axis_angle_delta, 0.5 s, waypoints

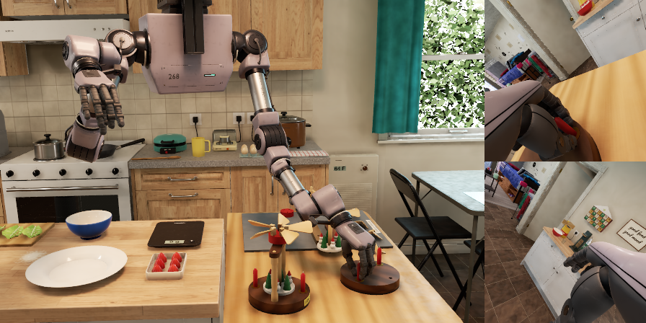R 549 -320 1351, 25 4 -97, 95 16 26, 96, tips 15 -12 123, 26 105 124, 5 106 125, -16 106 122, -40 102 103. L 607 305 909, 16 5 -99, -96 -24 -17, 13, tips 15 -33 124, 22 -62 126, 5 -58 125, -12 -43 57, -28 -40 52. Base. Camera 1594 -406 1485, -91 35 -21, 36 93 -2

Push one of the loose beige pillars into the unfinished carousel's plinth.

left position: 0.0 0.0 0.1; gripper: 2.4; thumb: 0.0 0.5 0.0; index: 0.1 -0.5 -0.1; middle: 0.0 -0.8 0.0; ring: 0.0 0.2 0.9; little: 0.0 0.2 0.7
